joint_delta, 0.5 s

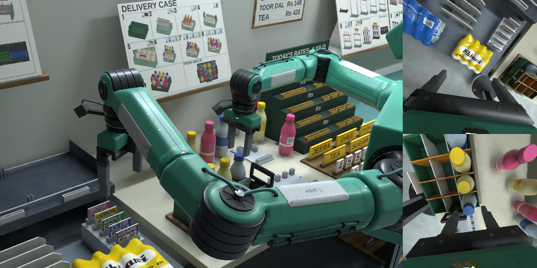R joints 91 33 -88 107 92 -92 4, 539 -98 179, 0 0 -100, 94 -34 -1, 54. L joints 105 60 -88 90 -82 105 -149, 600 421 308, 0 0 -100, 0 -100 0, 110. Torso joints 591. Base. Camera 30 1241 901, 39 -81 -43, -89 -46 7

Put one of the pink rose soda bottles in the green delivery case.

R519413490302510498390500 L505498502496502507500500 T494 B500500500
